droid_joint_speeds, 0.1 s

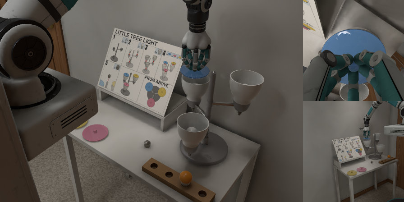R joints 9 51 78 0 47 109, 706 -98 328, 6 -1 -100, -47 -88 -2, 13, tips 0 -14 146, 14 -5 146, 9 12 147, -9 11 146, -13 -4 146. Torso joints 870. Base. Camera -235 -526 845, 69 46 -55, 56 -83 0

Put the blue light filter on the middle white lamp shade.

[0.05, 0.06, 0.04, 0.02, -0.18, -0.02, 1.00, 0.000, 0.000, 0.000, 0.000, 0.000, 0.000, 0.000, 0.000, 0.000, 0.000, 0.000, 0.000, 0.000, 0.000, 0.000, 0.000, 0.000, 0.000, 0.00]
